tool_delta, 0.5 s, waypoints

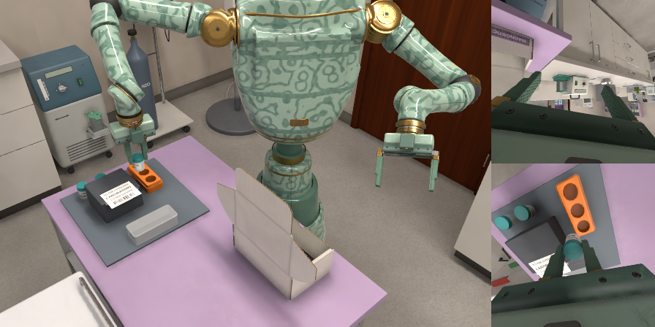R -314 777 1006, -1 100 -1, 87 2 49, 31. L 374 707 805, -18 62 -76, 90 -21 -39, 110. Base. Camera 911, 0 62 78, 100 1 0

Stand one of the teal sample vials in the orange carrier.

R506527541499500480495 L500500500 B500500500
